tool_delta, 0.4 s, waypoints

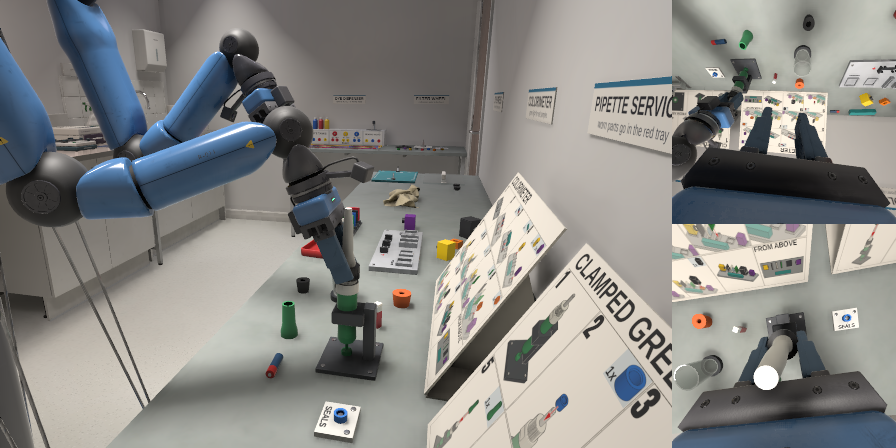R 14 255 636, 38 92 -9, -21 -1 -98, 37. L -82 99 861, 47 85 -24, 46 0 89, 34. Base. Camera 414, 0 28 96, 100 0 0

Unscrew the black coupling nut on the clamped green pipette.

R499499500505500488515 L500501500 B500500500
